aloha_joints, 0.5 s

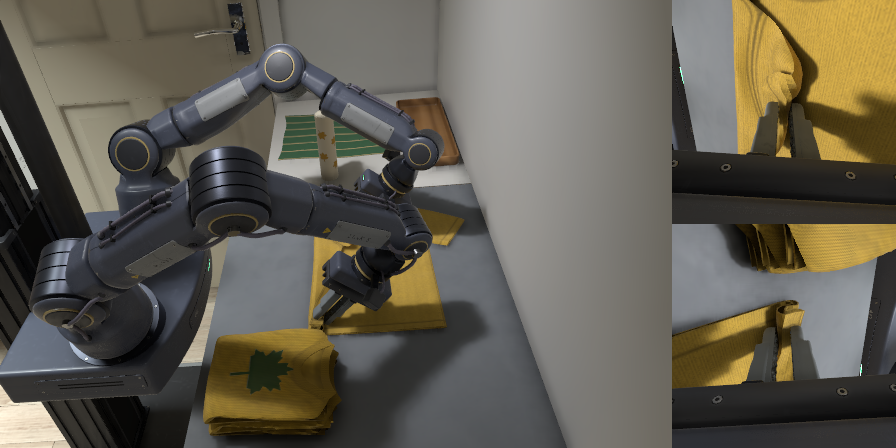R joints -2 56 9 77 -16 92 -67, 425 -139 805, -64 0 -77, -77 0 64, 12. L joints -1 67 18 55 -22 103 -64, 488 106 805, -64 0 -77, 77 0 -64, 10. Torso joints 423. Base. Camera 495 -839 1538, -4 79 -61, 100 -1 -8
[-0.023, 1.177, 0.307, 0.967, -0.383, 1.799, -1.121, 0.09, -0.028, 0.972, 0.151, 1.343, -0.282, 1.597, -1.177, 0.11, 0.423, 0.000, 0.000, 0.000]

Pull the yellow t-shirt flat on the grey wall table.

[-0.022, 1.147, 0.312, 1.012, -0.375, 1.789, -1.109, 0.37, -0.031, 0.951, 0.154, 1.371, -0.276, 1.595, -1.170, 0.31, 0.423, 0.000, 0.000, 0.000]
